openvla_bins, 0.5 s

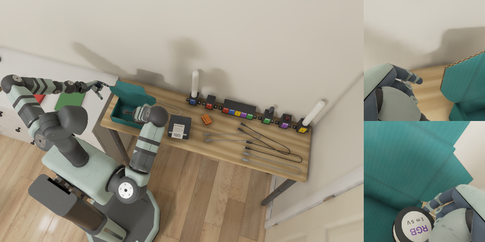R -219 -46 1589, -30 29 91, 47 -78 40, 33, tips 13 6 104, 13 65 105, 5 38 53, -8 35 48. L -447 -169 1632, 72 52 46, -20 79 -58, 60, tips 13 10 103, 13 -89 104, 5 -37 62, -8 -34 56. Base. Camera 1495, 0 -47 -88

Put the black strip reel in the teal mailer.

42 106 146 127 139 147 57 128 128 128 128 128 128 128 128 128 128 129 128 128 128 128 128 128 128 191 128 128 128 128 128 128 128 128 128 128 128 128 128 128 128
